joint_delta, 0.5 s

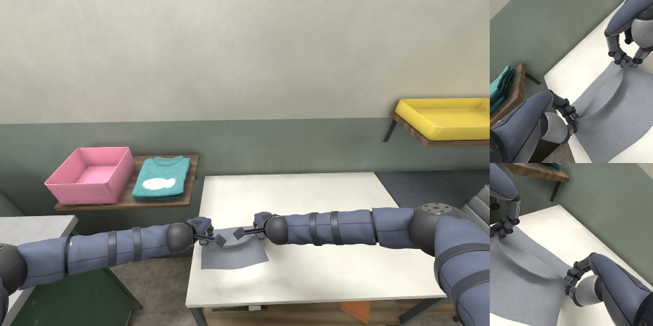R joints 69 25 -109 90 26 -53 89, 551 -52 44, 0 4 -100, 99 14 1, 1, tips 16 42 123, 23 58 125, 6 57 124, -10 43 56, -22 42 51. L joints 56 40 -94 98 20 -53 77, 532 129 43, 1 -4 -100, -99 14 -2, 0, tips 16 -42 122, 23 -57 125, 6 -57 124, -10 -43 56, -22 -42 51. Torso joints 800. Base. Head 0 40. Camera 135 0 722, 77 0 -64, 0 -100 0

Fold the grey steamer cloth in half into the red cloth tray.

R523515511536524477486499t500508497i499496498m500495498r500500500l500500500 L520515510536526474486499t501492497i499506498m500503499r500500500l501501501 B500500500 E501500
